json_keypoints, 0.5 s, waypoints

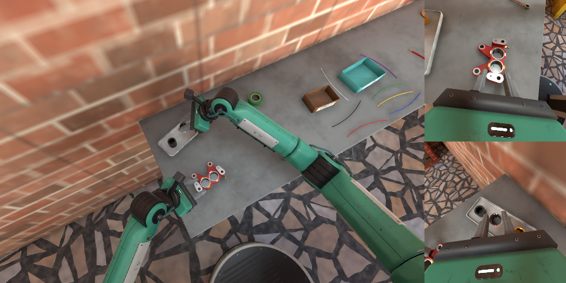R 791 -7 75, 34 62 -71, 87 -49 0, 29. L 567 44 40, 11 -69 -71, -99 -15 0, 38. Camera 413 68 754, 36 -19 -91, -47 -88 0
{"right": {"points": [749.7, -81.3, 159.8, 769.4, 5.0, 75.1, 812.3, -18.8, 75.0]}, "left": {"points": [554.4, 126.8, 125.5, 538.4, 39.3, 39.9, 595.9, 48.2, 39.8]}}

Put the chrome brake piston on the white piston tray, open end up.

{"right": {"points": [749.6, -81.4, 128.0, 782.0, -2.1, 43.3, 799.5, -11.8, 43.2]}, "left": {"points": [554.4, 126.7, 125.7, 557.1, 42.1, 39.9, 577.2, 45.3, 39.9]}}
